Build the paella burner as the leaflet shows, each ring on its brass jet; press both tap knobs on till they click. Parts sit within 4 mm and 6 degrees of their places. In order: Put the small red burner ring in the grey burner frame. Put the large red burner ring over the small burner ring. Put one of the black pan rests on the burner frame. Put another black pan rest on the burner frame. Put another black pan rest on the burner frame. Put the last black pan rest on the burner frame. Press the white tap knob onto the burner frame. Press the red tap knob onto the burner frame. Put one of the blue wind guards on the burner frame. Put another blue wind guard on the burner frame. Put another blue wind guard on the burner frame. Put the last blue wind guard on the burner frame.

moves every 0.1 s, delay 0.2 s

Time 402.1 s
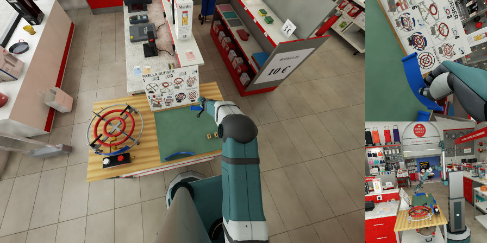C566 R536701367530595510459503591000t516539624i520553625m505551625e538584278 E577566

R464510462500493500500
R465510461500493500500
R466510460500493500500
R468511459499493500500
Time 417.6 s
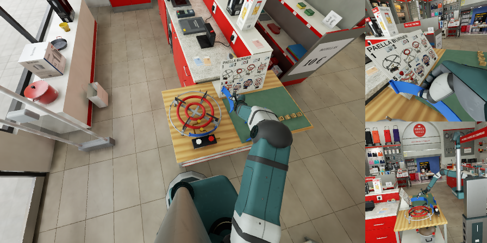C566 R589688381464568564590509542000t515532624i520543616m505544615e566588276 E577566

B480500500
B486500500
B493500500
hold
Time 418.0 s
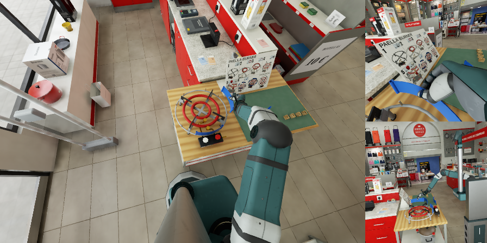C566 R589688381464568564590509542000t515532624i520543616m505544615e565588276 E577566

hold
R498513500499498499500
R495523499498497497500
R496517499
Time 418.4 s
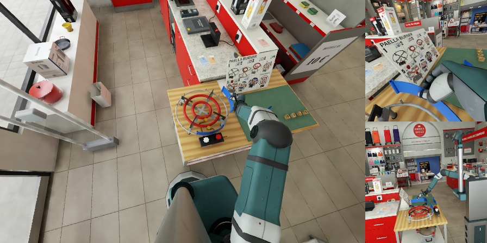C566 R588688381464568564590509542000t515532624i520543616m505544615e563588276 E577566

R499505500
hold
hold
hold
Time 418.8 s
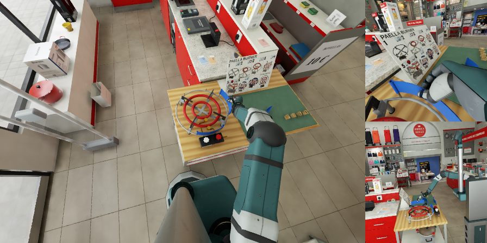C566 R587695381463570562589507544000t515532624i520543616m505544615e563593277 E577566

hold
R500502499
R500504498
R500505499
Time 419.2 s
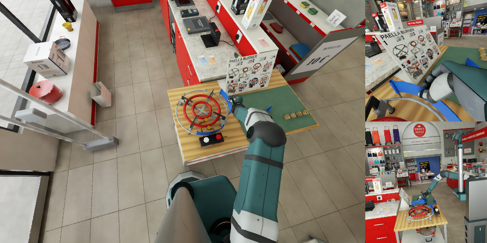C566 R587695381463570562589507544000t515532624i520543616m505544615e563593277 E577566

R500505499
R500505500
R500505500
R500505499
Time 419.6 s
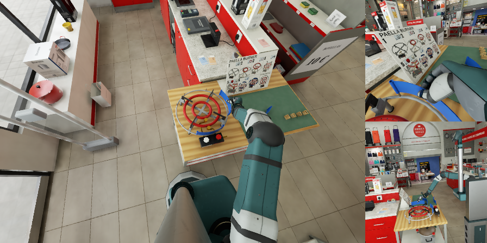C566 R587697381464570562589507544000t515532624i520543616m505544615e564595277 E577566

R500504500
R500504500
R500505500
R500505499
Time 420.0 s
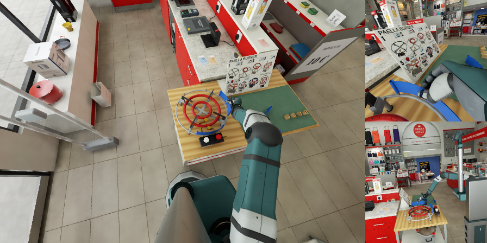C566 R587699381463570562589507544000t515532624i520543616m505544615e564597278 E577566

R500505499
R500505499
R500505500
R500505500
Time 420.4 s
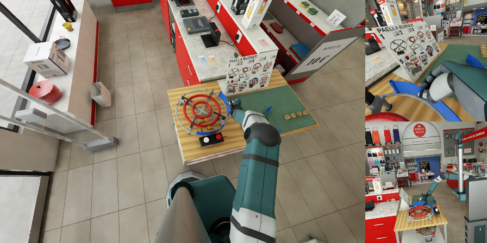C566 R587702381464570562589507544000t515532624i520543616m505544615e564599278 E577566

R500504500
R500503499
R500503499500500500500
hold
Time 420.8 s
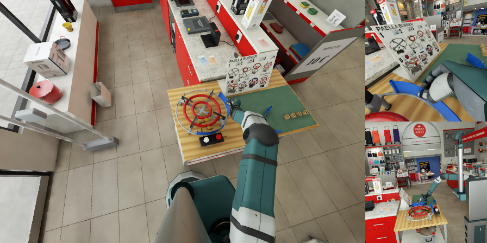C566 R587703381464569562589507544000t515532624i520543616m505544615e564601278 E577566

hold
Rt501484501i500497500m500499498
Rt504475500i500495500m500498497
Rt506471500i500494499m500498496
Rt502483499m500500499
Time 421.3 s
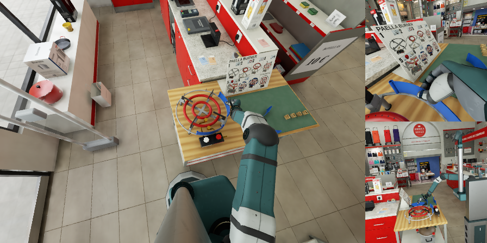C566 R587703381464569562589507544001t515527625i520542616m505542614e564601278 E577566

R498501499t497496499i499496496m500501501
Rt496505500i500497497m500501503
Rt497506500i500500498m500501502
Ri500501498
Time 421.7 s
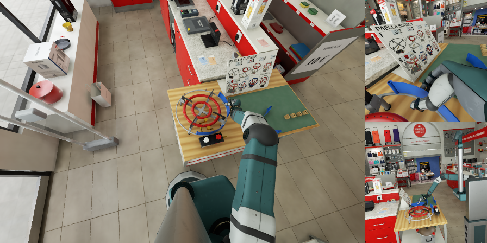C566 R587704381464569562589507544020t516507624i521540616m505542613e564601278 E577566

Ri500502498
Ri499500498
Ri499498499
Ri499496501
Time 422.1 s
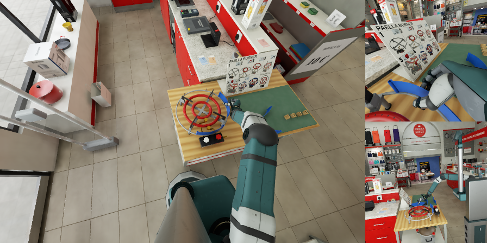C566 R587704381464569562589507544017t515511624i521543615m505543614e564601278 E577566

R501500499i500492499
R503498500i500492498
R504496500i500493498
R505492500500500499500i500496498
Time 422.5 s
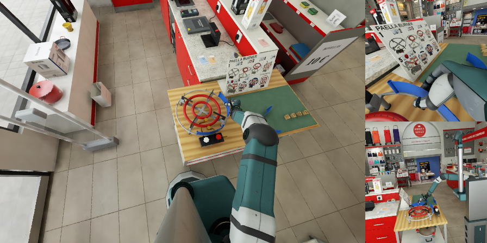C566 R588704381464569562589507544016t515511624i520540616m505543614e564601278 E577566

R505486500i500501498
R504479501i501508502
R504474498499501501500i501506501
R514476485493506507500i500503501
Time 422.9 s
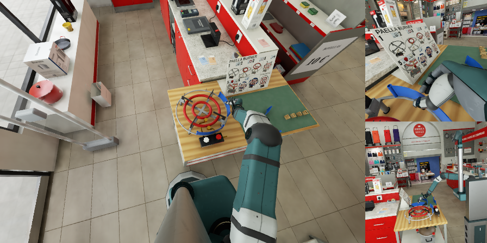C566 R590699381464570562590506544014t515511624i520537614m505543614e565599278 E577566

R525483471486512513500
R531491460482516517500
R532496452480519519500
R530499448479520519500
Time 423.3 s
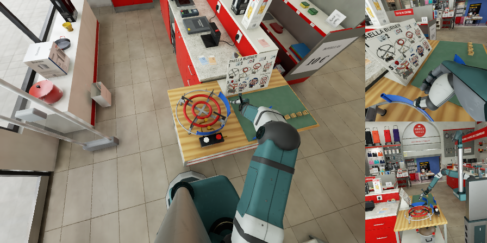C566 R597691373462573557592524531016t515511624i520542615m505543614e567587274 E577566

R527499445478521518500
R524500442478521518500
R521500441478521517500
R517500440478522516500
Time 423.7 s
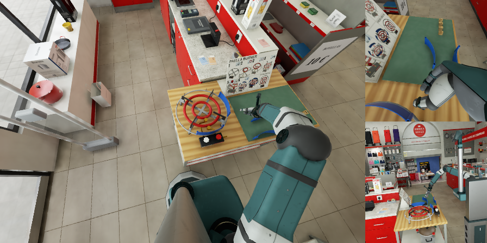C566 R609690349457577547585552491016t515511624i520542615m505543614e574578267 E577566

R514500439478522516500
R510500439477522515500
R507500439477522515500
R504500440476522514500
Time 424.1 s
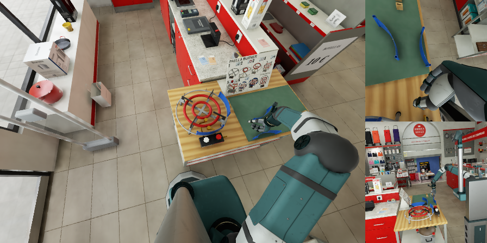C566 R615690323452580537561560448016t515511624i520542615m505543614e581574261 E577566

R501500442476522514500
R498501444475522514500
R496501447475520513500
R496501458480516510500
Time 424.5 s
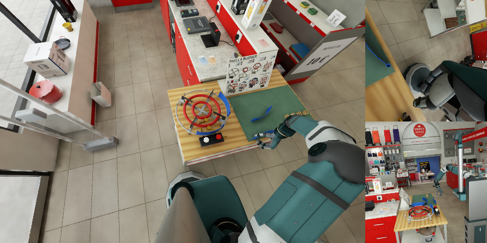C566 R617690296446580526526545414016t515511624i520542615m505543614e588575256 E577566

R496501471485511508500
R496501486491506505500
R498500497
R499500500
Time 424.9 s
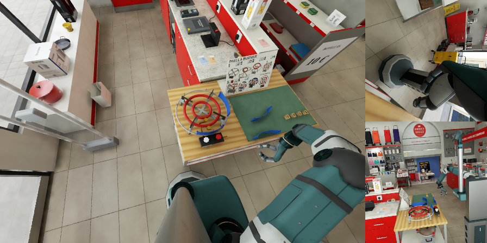C566 R615690280440578517501522402016t515511624i520542615m505543614e595580253 E577566

R499500500
hold
hold
R499501500500500500500
hold
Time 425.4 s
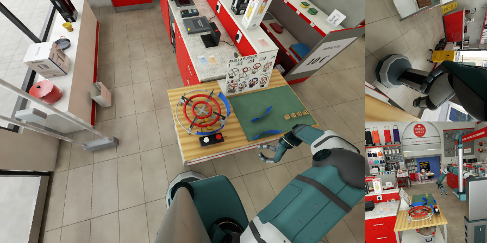C566 R615690279440578516500521402016t515511624i520542615m505543614e595581253 E577566

hold
hold
B501500499
B507500500
R500500500 B517500501
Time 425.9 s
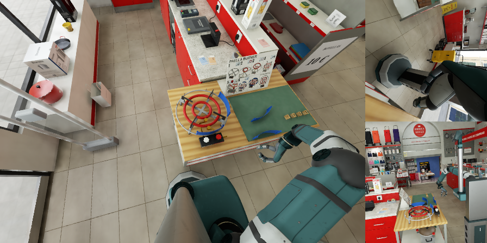C566 R615690279440578516500521402016t515511624i520542615m505543614e596581253 E577566

B526500502
B534500502
B542500502
B549500503
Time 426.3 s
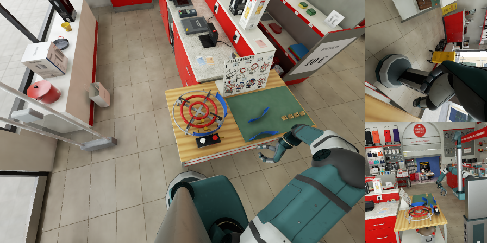C566 R615690279440578516500521402016t515511624i520542615m505543614e594581252 E577566

B555500504
B560500504
B564500504
B567500504
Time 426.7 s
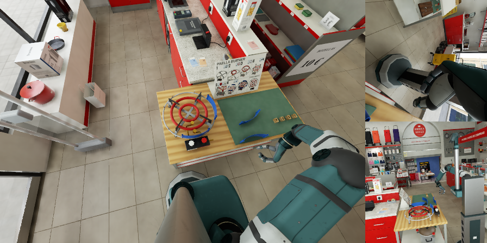C566 R615690279440578516500521402016t515511624i520542615m505543614e592581252 E577566

B569500504
B570501505
B568501505
B567500502
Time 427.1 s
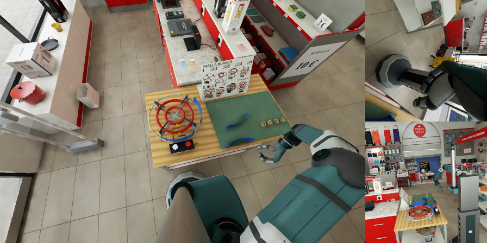C566 R615690279440578516500521402016t515511624i520542615m505543614e592581252 E577566

B564500502
B559500504
B555500503
B549500503
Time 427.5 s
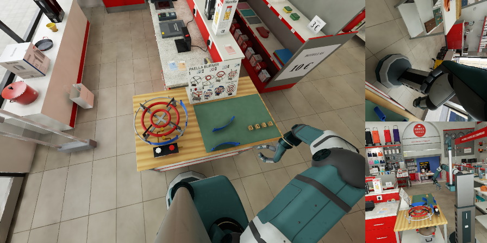C566 R614691279440578516500521402016t515511624i520542615m505543614e595581253 E577566

B542500503
B534500502
B525500502
B517500501
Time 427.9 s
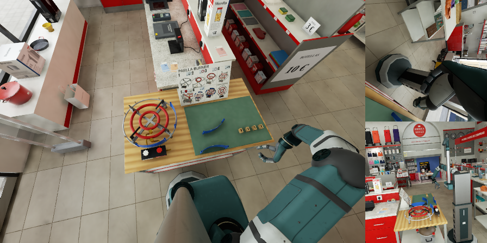C566 R614691279440578516500521402016t515511624i520542615m505543614e593581252 E577566

B509500500
B502500502
B499500507
B499500514
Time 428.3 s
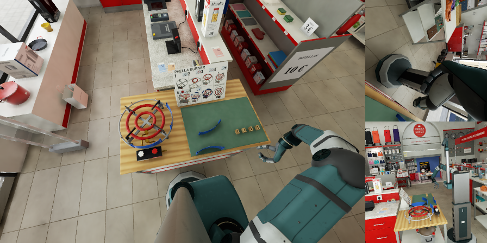C566 R614691279440578516500521402016t515511624i520542615m505543614e595581253 E577566

B500500521
R500500501 B500500529
B500500535
B500500541
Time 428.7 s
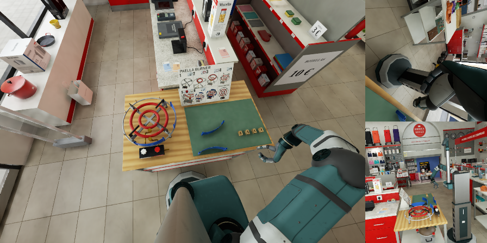C566 R615690279440578516500521402016t515511624i520542615m505543614e596581252 E577566

B500500546
B500500552
B500500558
R499500501 B500500563
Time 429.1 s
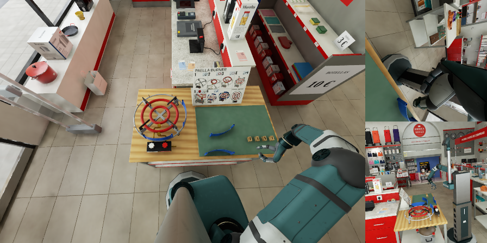C566 R614690279440578516501521402016t515511624i520542615m505543614e596581252 E577566

B500500567
B500500571
B500500574
B500500577
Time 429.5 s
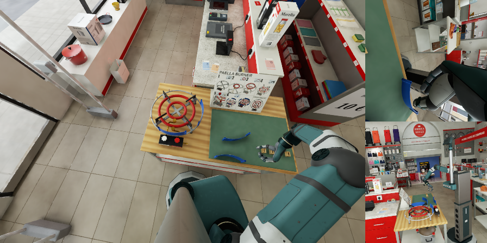C566 R614690280440578516501521402016t515511624i520542615m505543614e597581251 E577566

R499500500500500500500 B500500579
B500500582
B500500584
B500500584
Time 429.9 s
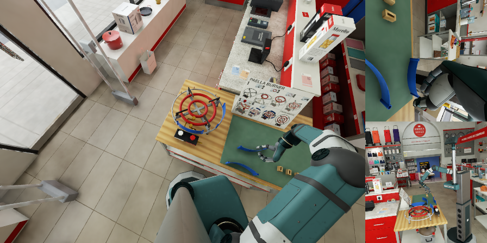C566 R614690280440578516501520402016t515511624i520542615m505543614e597582251 E577566

B500500584
B500500583
B500500582
B500500581
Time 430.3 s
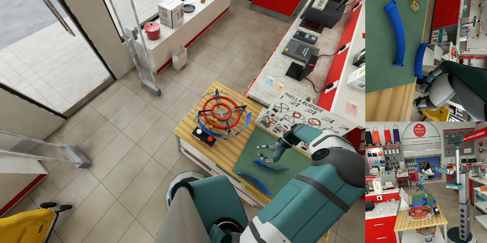C566 R614690280440578516501520402016t515511624i520542615m505543614e597582251 E577566

B500500579
B500500576
B500500573
B500500568
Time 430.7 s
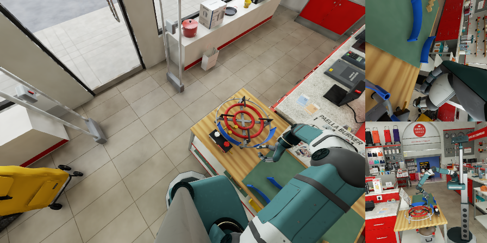C566 R614690280440578516501520402016t515511624i520542615m505543614e597582251 E577566

B500500564
R501500499 B500500560
B500500555
B500500550
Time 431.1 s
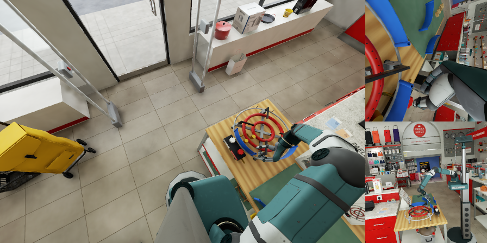C566 R614690280440578516501520402016t515511624i520542615m505543614e596582252 E577566

B500500544
R501499499 B500500537
B500500531
B500500525
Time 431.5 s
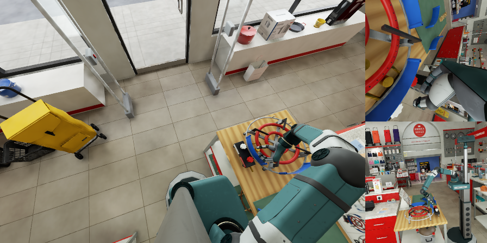C566 R614690280440578516501520402016t515511624i520542615m505543614e596582252 E577566

B500500518
R501500499 B500500511
hold
hold
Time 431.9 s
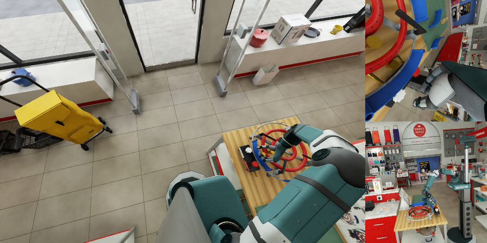C566 R615690280440578516501521402016t515511624i520542615m505543614e596581253 E577566

R500500499
hold
hold
R514500488500504500500
R528500474500509500500
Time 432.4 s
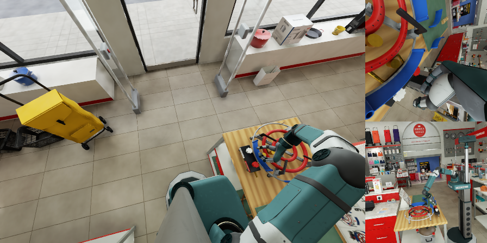C566 R615690279440578516500521402016t515511624i520542615m505543614e595581253 E577566

R538500462500513500500
R542500455500515500500
R541500450500516500500
R538500448500516501500
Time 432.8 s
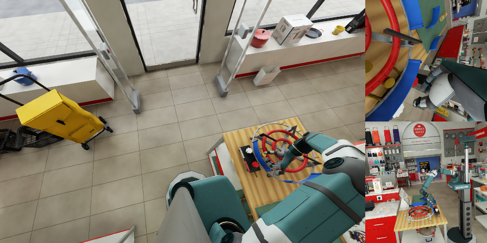C566 R628690267443578525485521403016t515511624i520542615m505543614e605583241 E577566

R534500446500515501500
R531500444500516500500
R526500443500516500500
R523500442500515500500
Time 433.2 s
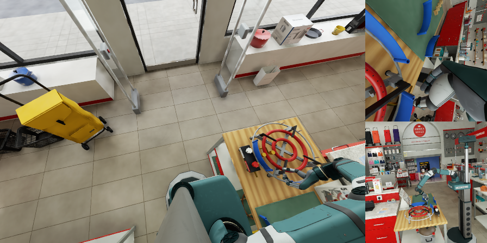C566 R643690247448577537465521409016t515511624i520542615m505543614e613585228 E577566

R520500441500515500500
R516500439500515500500
R512500438500515500500
R509501438499515500500
